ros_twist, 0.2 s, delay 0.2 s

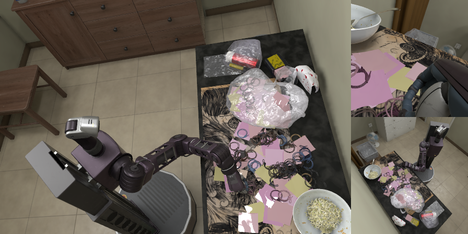R 370 -481 62, 30 -30 -91, -68 -73 2, 0, tips 15 30 91, 16 39 91, 5 38 55, -8 35 49, -18 34 44. Camera 94 -759 1375, 21 49 -84, 69 -69 -23

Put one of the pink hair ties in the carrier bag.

twist: {linear: {x: 0.047, y: 0.008, z: 0.067}, angular: {x: -0.09, y: 0.01, z: 0.13}}
gripper: {position: 0.000}
thumb: {thumb_x: 0.000, thumb_y: 0.000, thumb_z: 0.000}
index: {index_x: 0.000, index_y: 0.000, index_z: 0.000}
middle: {middle_x: 0.000, middle_y: 0.000, middle_z: 0.000}
ring: {ring_x: 0.000, ring_y: 0.000, ring_z: 0.000}
little: {little_x: 0.000, little_y: 0.000, little_z: 0.000}
